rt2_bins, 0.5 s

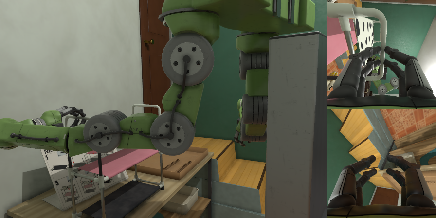R 315 -631 991, 23 -44 -87, 34 87 -35, 24, tips 19 -20 146, 18 20 147, -18 20 147, -18 -20 146. L 576 218 1225, 20 -98 1, 1 1 100, 5, tips 19 13 146, 18 -7 145, -18 -8 145, -18 13 146. Base. Camera -252 655 1373, 67 -73 -14, -74 -67 -3

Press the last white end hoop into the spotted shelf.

0 128 128 128 128 128 128 205 128 128 128 128 128 128 128 128 128 128 128 128 127 128 123 128 128 128 255 128 157 146 128 94 156 128 93 157 128 165 156 128 128 128
